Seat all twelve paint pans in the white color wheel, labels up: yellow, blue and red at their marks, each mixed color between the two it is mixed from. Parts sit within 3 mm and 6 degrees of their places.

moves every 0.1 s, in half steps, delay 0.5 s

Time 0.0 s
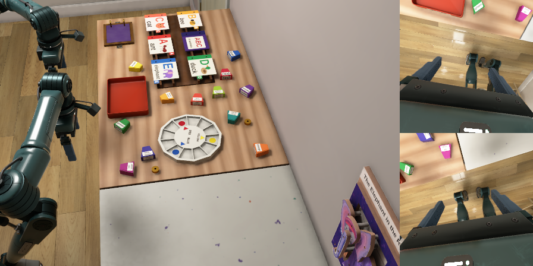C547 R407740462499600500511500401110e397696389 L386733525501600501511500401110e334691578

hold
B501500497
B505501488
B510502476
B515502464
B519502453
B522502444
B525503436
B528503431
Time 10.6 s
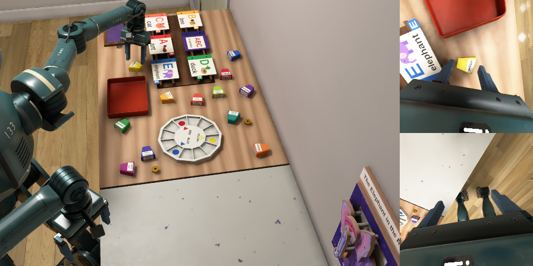C547 R430740385499600500441500419110e373696337 L433785611492598481409500540056e391723562

hold
L500500500500500500496
hold
L500500500500500500496
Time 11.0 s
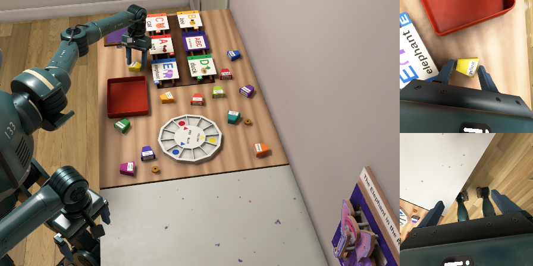C547 R430740385499600500441500419110e373696338 L433789611492598481409500540052e392725562

hold
hold
L500490500
L501476498
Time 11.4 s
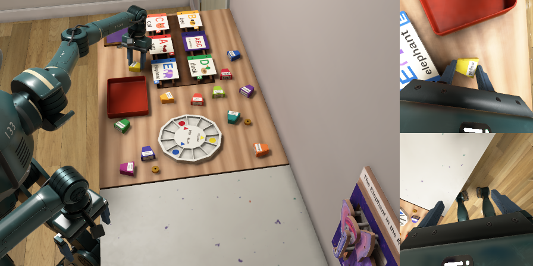C547 R430740385499600500441500419110e373696338 L433790611492598481409500540045e392725562

L502450497500502500500
L506432489500508500500
L520440467500526500500
L538462443500546500500e486488502
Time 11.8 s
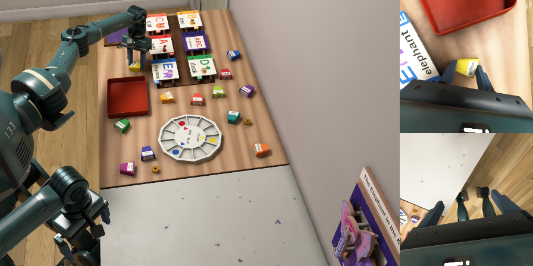C547 R430740385499600500441500419110e373696338 L433789611492598481409500540044e392725562

L558482421497566500500
L570496405497578500500
L573502397500584500500
L574500396500586500500e528496499
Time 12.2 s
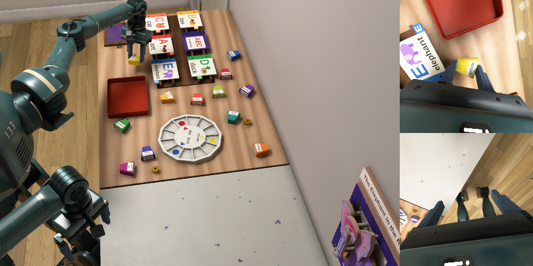C547 R430740385499600500441500419110e373696338 L435777608490598482413500548044e388718563

L575500399497586500500e547500498
L576500400497584500500e554500496
L576500400500584500500e563494493
L576500400500584500500e567496488
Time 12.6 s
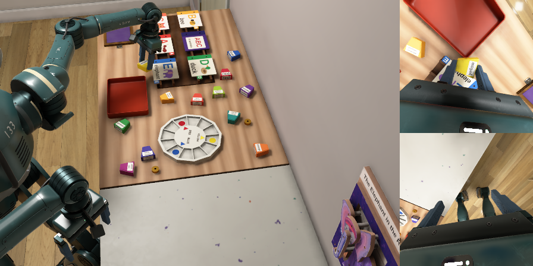C547 R430740385499600500441500419110e373696337 L449775588482598490451500587044e390717563

L578500398497584500500e575496484
L579500399497584500500e581498476
L580500398500586500500e582498472
L580500398500584500500e581498466
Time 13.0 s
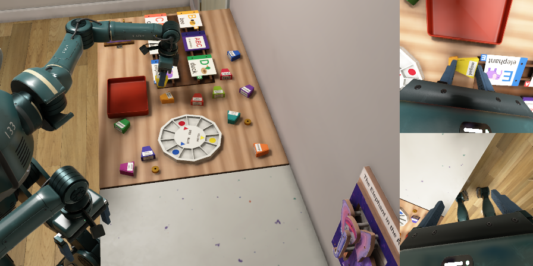C547 R430741385499600500441500419110e373697338 L465775566480598503514499599044e401716562

L580500398498584499500e582500459
L580500398498584499500
L578500401498582499500
L570502408500574500500
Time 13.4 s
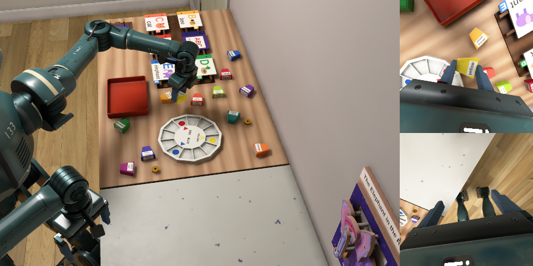C547 R430740385499600500441500419110e373696338 L482775544485598515570500571044e418715557

L552506432500556500500
L532510459500534500500
L516514482498516499500
L505516494
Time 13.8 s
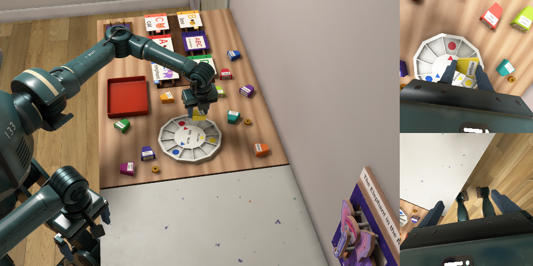C547 R430740385499600500441500419110e373696338 L499775522497598521599499516044e435715547

L500514500
L499512502
L499508502
hold
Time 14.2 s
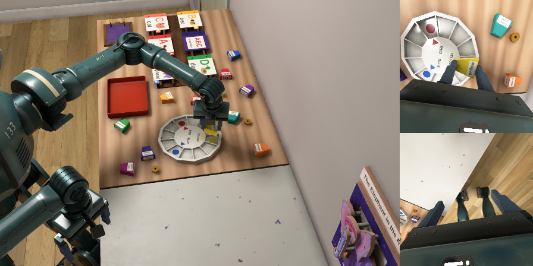C547 R430740385499600500441500419110e373696338 L507777511503598521599499487044e443716541

hold
hold
L501506498
L501512498498498499500
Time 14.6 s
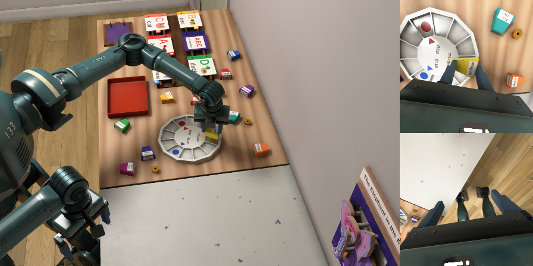C547 R430740385499600500441500419110e373696338 L507780511504598521599499486044e443716541

L501520498
L500524500
L500524500
L500520500
L500516500
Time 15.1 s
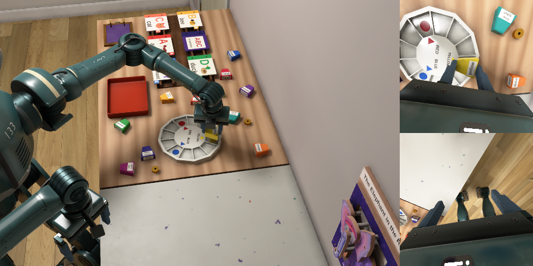C547 R430740385499600500441500419110e373697337 L507781511504598520599499487044e443716541

L500512500
L500506500
L500504500
hold
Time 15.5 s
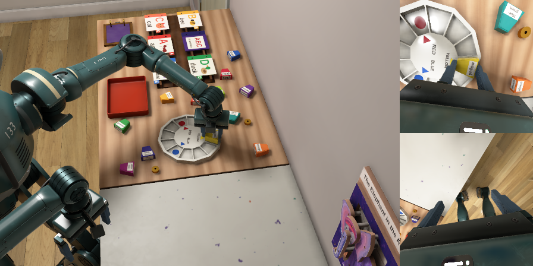C547 R430740385499600500441500419110e373697338 L507786511504598520599499487044e443717540

hold
L500504500500500500512
L500502500
L500494500
L503482500500496500500
L514468495497482500500
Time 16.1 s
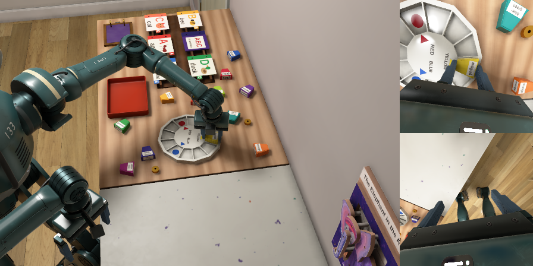C547 R429740385499600500441500419110e373696338 L507787511504598520599498488044e444717540

L527462488492466501500
L545472481486444499500
L559488475481426495500e537498458
L568498474480418493503e538498451
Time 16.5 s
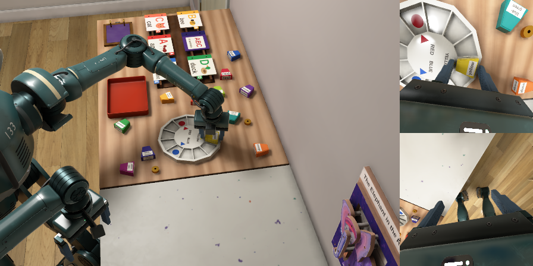C547 R430740385499600500441500419110e373697338 L507786511504598520599498489056e443717540

L572500475480416490500e535500451
L574502476481416485500
L577502475485414481500
L575504477487416480500
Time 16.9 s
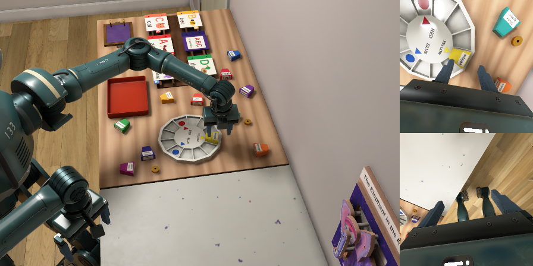C547 R430740385499600500441500419110e373696338 L516780507498599510596499528056e450717533

L570506481490422480500
L557508485495438484500
L540510490497454488500
L522508494499476492500
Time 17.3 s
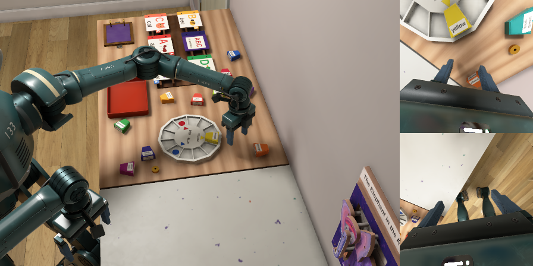C547 R430740385499600500441500419110e373696338 L532780502506600496561499580059e457718523

L510506500501492496500
L502504501
hold
L500502500
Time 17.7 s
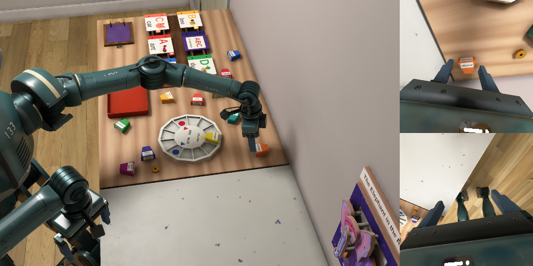C547 R430740385499600500441500419110e373696337 L544782498519598496517501599059e461720514

hold
hold
hold
L500504500
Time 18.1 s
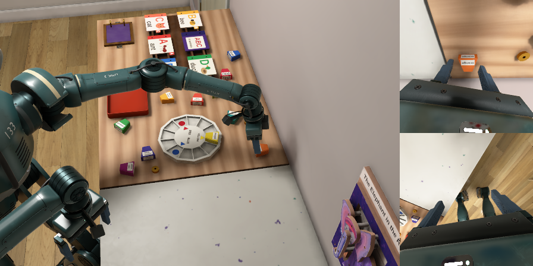C547 R430740385499600500441500419110e373696338 L546782498521598497513500599059e461720514

L500512500
L500520500500498500500
L502524501
L502520501
L500516500500500500496
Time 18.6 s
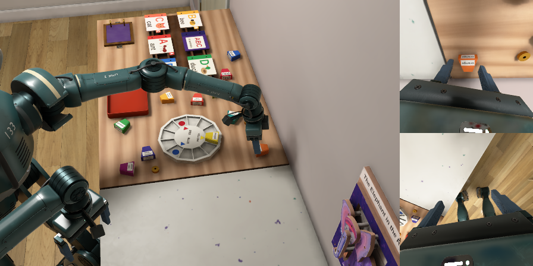C547 R430740385499600500441500419110e373696338 L546783498521598497513500599059e461720514

L500510500
L500504500500500500496
hold
L500500500500500500496
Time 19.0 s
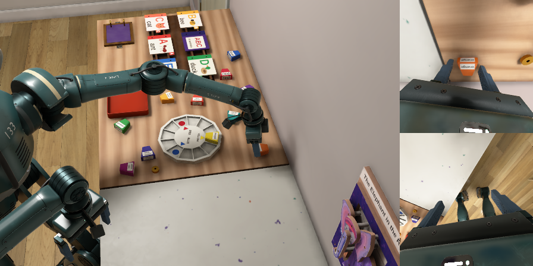C547 R430740385499600500441500419110e373696338 L546787498521598497512500599059e461722512

hold
L500500500500500500496
hold
hold
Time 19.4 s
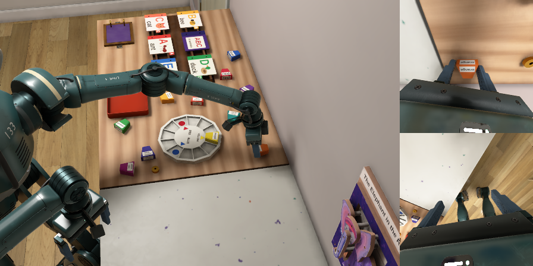C547 R430740385499600500441500419110e373696338 L546789498521598497512500599051e461723512

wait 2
L498490499
L498478499500502500500
L498456503500506500500
L492440507500516500500
L477450517500536500500
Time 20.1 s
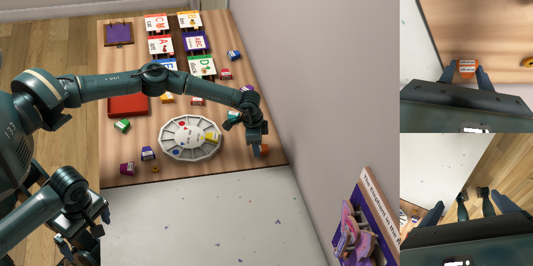C547 R430740385499600500441500419110e373696338 L546789498521598497512500599046e461723512

L462470527499558502500
L453488535499574502500
L447496537499584502500
L443500539499588502500
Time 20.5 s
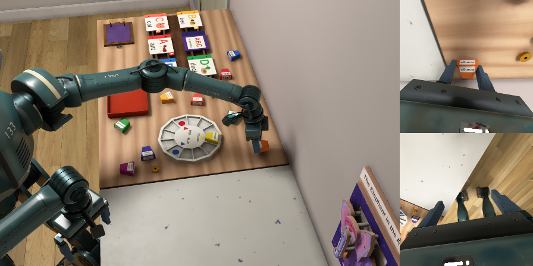C547 R430740385499600500441500419110e373696338 L545780499521598496518500598046e460719515

L441500541499590502500
L442500544499588502500
L442498544499588502500
L442498544499590502500
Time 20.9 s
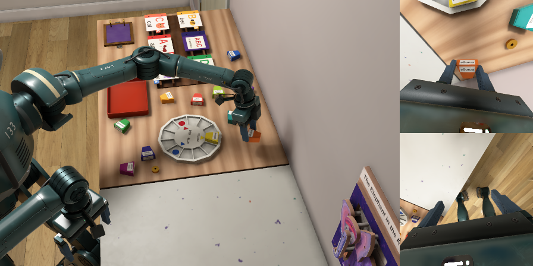C547 R430740385499600500441500419110e373697338 L535776505516598487564499577046e453718529

L442500544499590502500
L440500545499590502500
L442500546500588500500
L443500545500584500500
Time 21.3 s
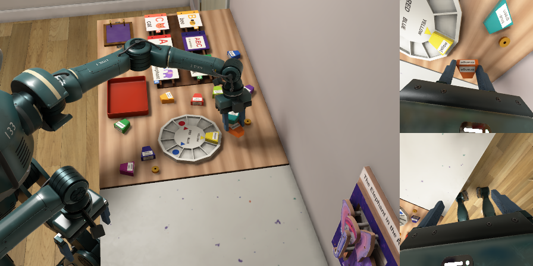C547 R430740385499600500441500419110e373697338 L523776515505598480598500521046e446717537

L450500540499578502500
L464504531499558502500
L478508519499536502500
L490512510500516500500
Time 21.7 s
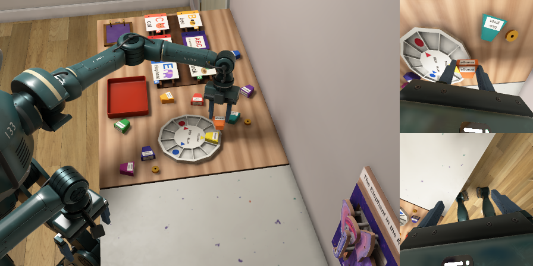C547 R430740385499600500441500419110e373697338 L510776524491598481590500456046e440716543

L498514503
L500512500500500500500
L501510498
L500506500
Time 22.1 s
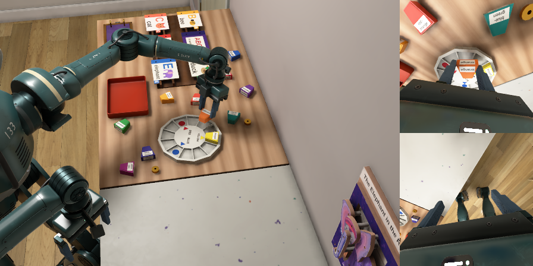C547 R430740385499600500441500419110e373697337 L502777531484598487563500422046e437715546

hold
L500500500
hold
hold
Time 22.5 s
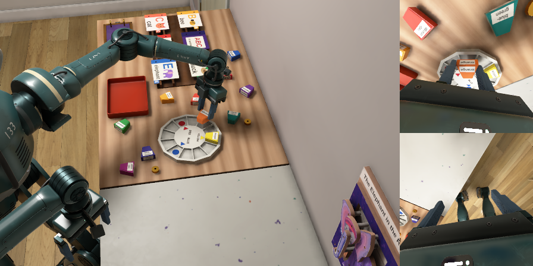C547 R430740385499600500441500419110e373696338 L502780532484598487561500421046e437715546

L500504500501500498500
L498510499501500496500
L500514500
L500516500501500498500
L500520500
L500520500
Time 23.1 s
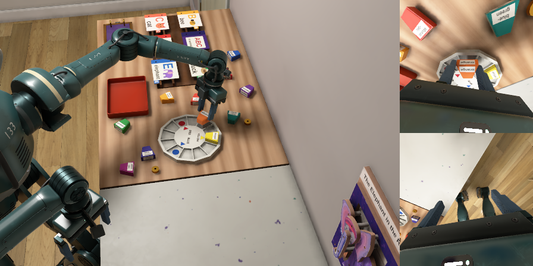C547 R430740385499600500441500419110e373696338 L502781532484598487561500421046e436715546

L500516500
L500512500
L500506500
L500502500
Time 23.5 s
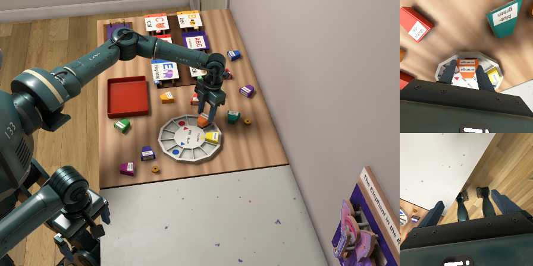C547 R430740385499600500441500419110e373696338 L502785532486598488561499421046e436716547

hold
hold
L500502500500500500512
L500500500
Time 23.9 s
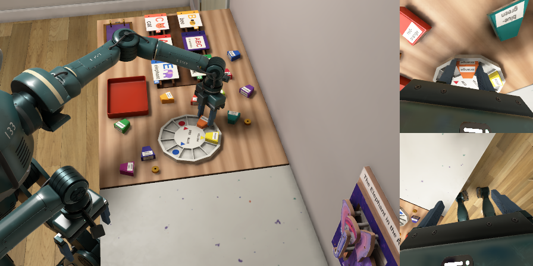C547 R430740385499600500441500419110e373696338 L502787531486598488561499421046e437716546

L500492500
L499480502501496498500
L498468509501480498500
L498462516501460498500
L498474526505438496500
L495488534508420496497
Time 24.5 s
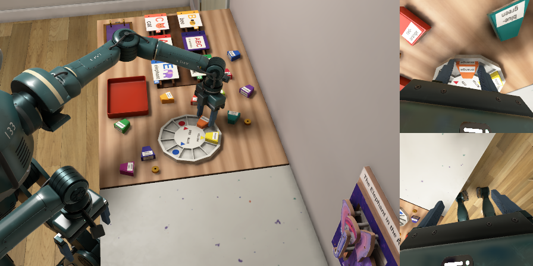C547 R430740385499600500441500419110e373697337 L502787531486598488561499421058e437716546

L493496540507410498500
L493498540507408498500
L493500540508406499500
L493500540507408500500e475494513
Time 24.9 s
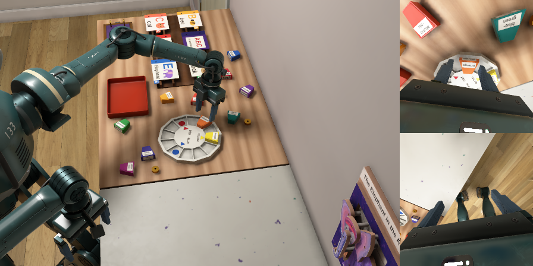C547 R430740385499600500441500419110e373696338 L501780534490599486577499436058e432714550

L493500542507408500500e479500511
L490502543508406503500
L488502542506406505500
L490500540506406505500
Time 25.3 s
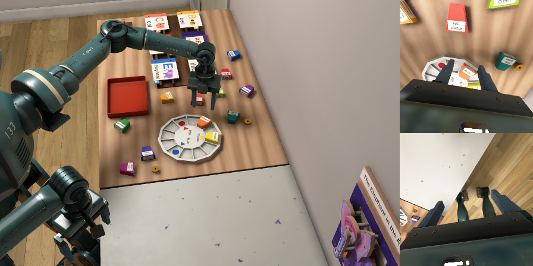C547 R430740385499600500441500419110e373696338 L500780542500599488600499496055e425711554

L490504540505408506500
L488506539504412505500
L491508531502430504500
L493510522502450504500
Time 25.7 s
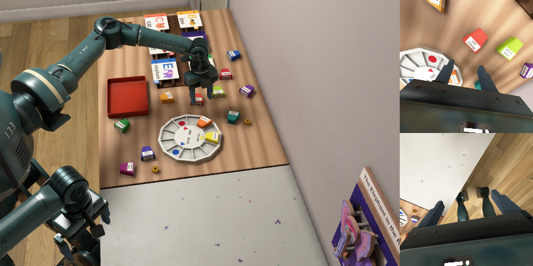C547 R430740385499600500441500419110e373696338 L498780551504600495579500561055e422710555

L496510512500472503500
L499508504502490501500
L500506500
L501504498500500500500
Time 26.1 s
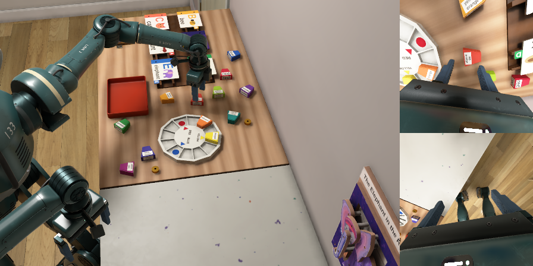C547 R430740385499600500441500419110e373696338 L496781560502600499525500597055e422709555

hold
L500500500
hold
hold
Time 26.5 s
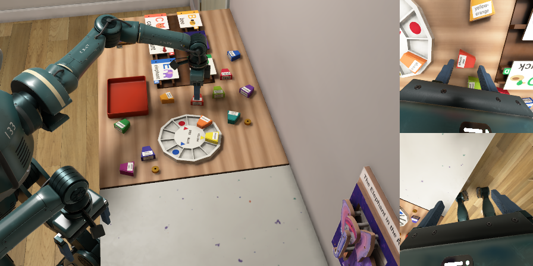C547 R430740385499600500441500419110e373696337 L495783562500600500507500600055e423709555

L500506500
L500512500
L500522500
L500526500
L500524500
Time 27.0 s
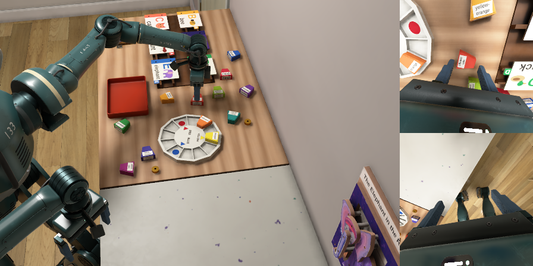C547 R430740385499600500441500419110e373696337 L495783562500600500507500600055e423709555

L500516500500498500496
L500510500
L500506500500500500496
hold
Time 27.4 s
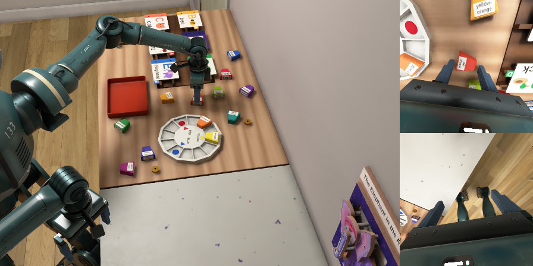C547 R430740385499600500441500419110e373696338 L495787562500600500507500600055e424709554

L500500500500500500496
hold
L500500500500500500496
L500498500
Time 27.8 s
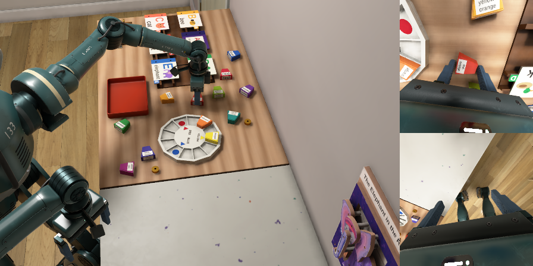C547 R430740385499600500441500419110e373696338 L495790562500600500506500600047e424710554

L500490500
L500478500e489500504
L500460500e488498506
L500444500e482494507
